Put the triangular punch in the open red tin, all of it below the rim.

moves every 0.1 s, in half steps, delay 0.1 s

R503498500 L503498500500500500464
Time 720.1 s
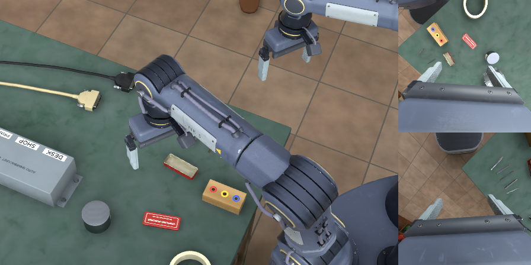C556 R562795501500600500413500451110e634724470 L494782432500600500412500452110e549721377

L509502508500498500500
L519510523500492500500
L536524546500484500500
L553538568500476500500
L564550585500472500500
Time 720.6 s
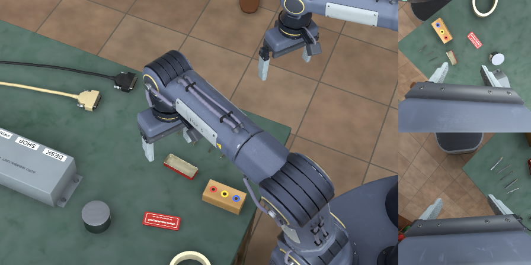C556 R562795501500600500413500451110e634724470 L499785439500600500416500445074e548721378

L570560592501468502500
L569568591501466502500
L568576589501466502500
L561584582502466499500
L554590573502466499500
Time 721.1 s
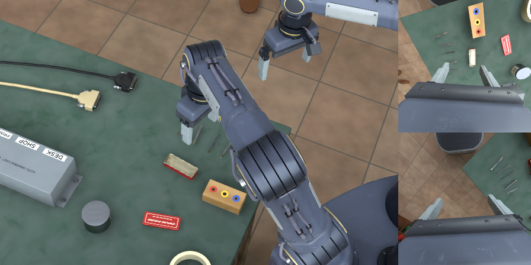C556 R562795501500600500413500451110e634724470 L516803462499600499436499424074e539722389

L543596558502468499500
L531594539501474502500
L518578521503482500500
L508554509503490500500
L501528502
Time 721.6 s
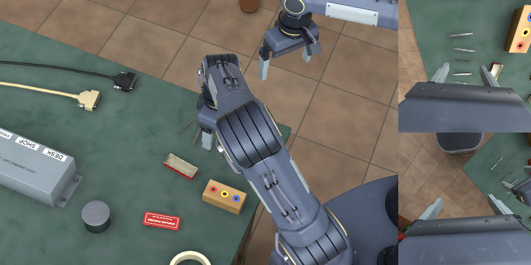C556 R562795501500600500413500451110e634724470 L524826474500600500455500411074e532726407

hold
hold
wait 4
L504496499
hold
hold
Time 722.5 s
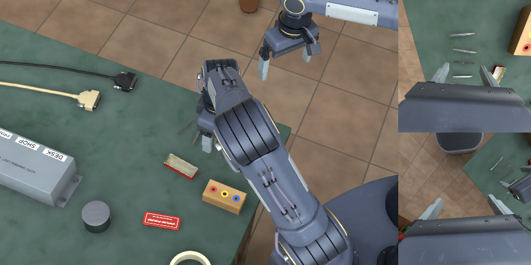C556 R562795501500600500413500451110e634724470 L524828474500600500456500410074e531727408

hold
L500510500500502500500
L500520500
L502528499
L503526497498502501500
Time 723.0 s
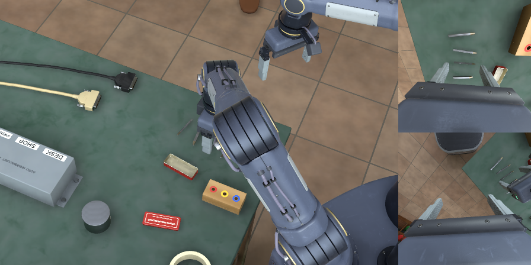C556 R562795501500600500413500451110e634724470 L524830474500600500455500411074e530727410

L502522499
L503514500500500500500
hold
L502500499
hold
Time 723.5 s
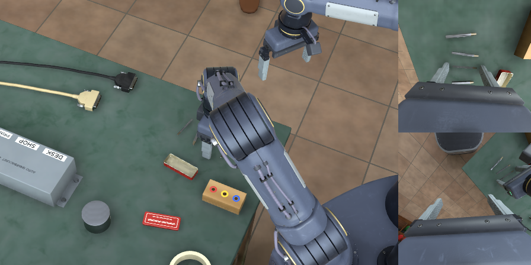C556 R562795501500600500413500451110e634724470 L524835474500600500454500411074e529729412

L502498499500500500460
L502498499500500500460
L502498499500500500460
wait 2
L503498500500500500460
L503498500500500500490
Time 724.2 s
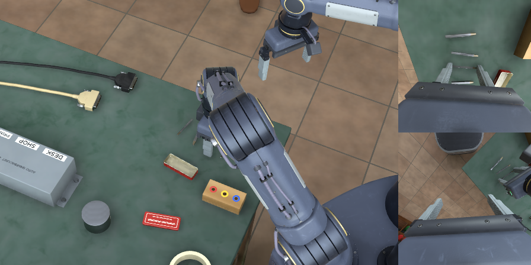C556 R562795501500600500413500451110e634724470 L524835474500600500454500411059e529729412

L502498499500500500490
L502500499500500500490
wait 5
L502492499
L499482498501498502500
L496470495503484503500
L489462491504466502500
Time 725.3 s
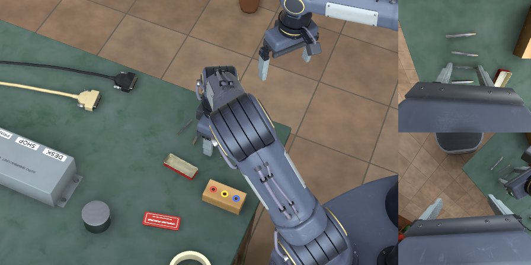C556 R562795501500600500413500451110e634724470 L524834474500600500455500411059e530728411

L482458481507444502500
L472462476510430502500
L467470473511424504500
L463476469511422504500
L460482465510422502500
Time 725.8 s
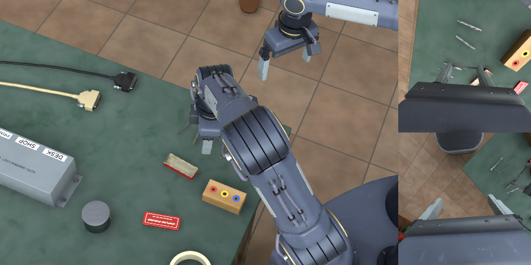C556 R562795501500600500413500451110e634724470 L518825469496600506504506400059e535724401

L457488465511422504500
L457496465511424504500
L462502467508428504500
L467508470508436504500
L475512477508446504500
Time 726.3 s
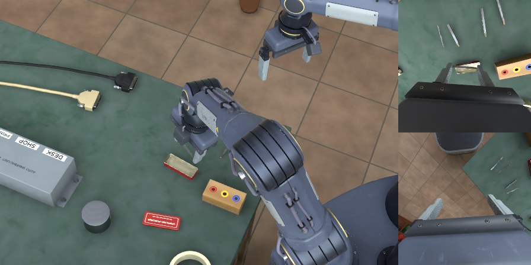C556 R562795501500600500413500451110e634724470 L507823460488599510566515427059e538722394

L486514483504466502500
L494510492501484502500
L497506497
hold
hold
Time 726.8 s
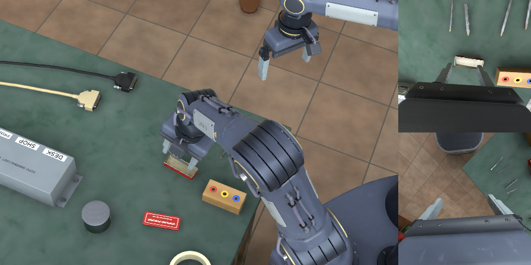C556 R562795501500600500413500451110e634724470 L503826457484598509584519448059e539722394

L504498499
L504500499
L503510500502500499500
L503520500
L503528500
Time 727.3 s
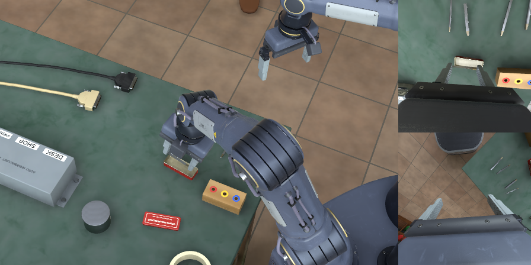C556 R562795501500600500413500451110e634724470 L503828457484598510584518448059e538723395

L503528500
L502522499
L502514499
hold
L502500499
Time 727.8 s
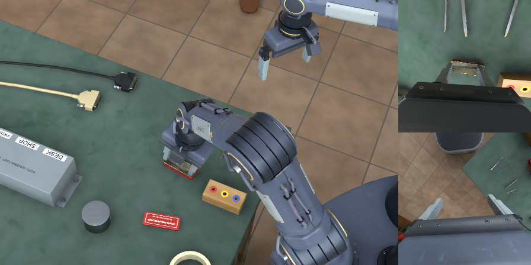C556 R562795501500600500413500451110e634724470 L503834457484598510584519448059e536723398

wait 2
L503498500500500500510
L503498500500500500504
L502494499
L503486497
L502472499
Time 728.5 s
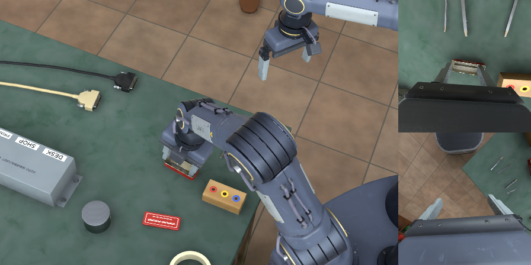C556 R562795501500600500413500451110e634724470 L503833457485598510584518448063e536723398

L503454500
L503438500495500494500
L503422497490500485500
L506424495488502479527
L509436495488502479500
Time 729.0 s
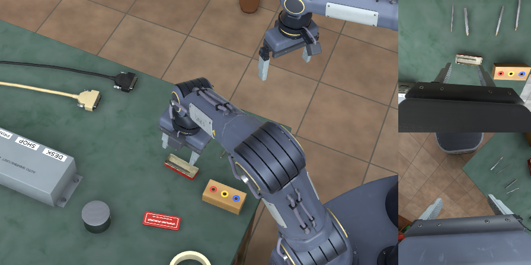C556 R562795501500600500413500451110e634724470 L503817457493600505585508447063e539722392

L507458496489500483500
L504480499
L502494499499500498500
L503498500
hold
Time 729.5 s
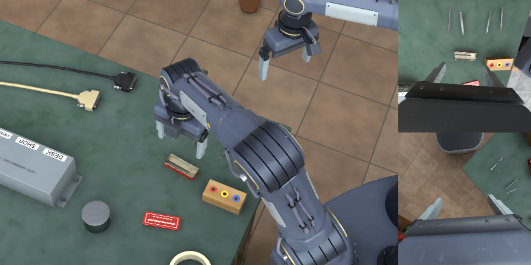C556 R562795501500600500413500451110e634724470 L504811456501600500585499447090e539722393

hold
hold
hold
hold
L502498499
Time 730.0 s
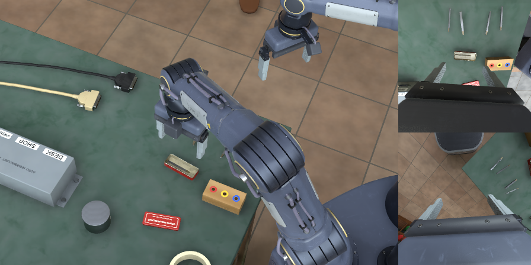C556 R562795501500600500413500451110e634724470 L504811457501600500585500447090e539722393

hold
hold
hold
hold
hold
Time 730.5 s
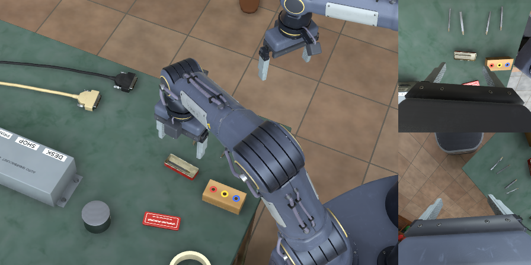C556 R562795501500600500413500451110e634724470 L504811456501600500585500447090e539722393

done
